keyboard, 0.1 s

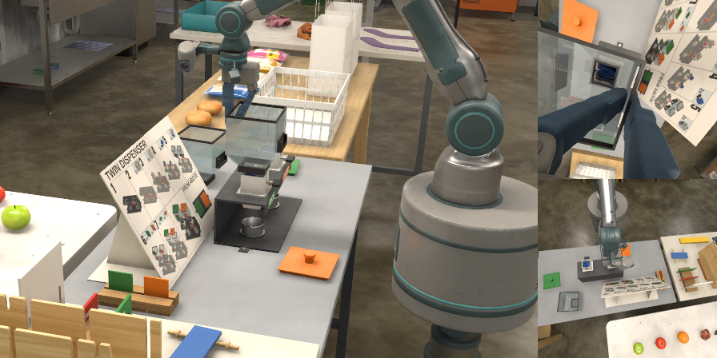R -62 589 1782, 1 100 0, -98 0 22, 3. Base. Camera 888, 2 38 92, 100 -4 0

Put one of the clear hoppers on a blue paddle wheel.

> x2
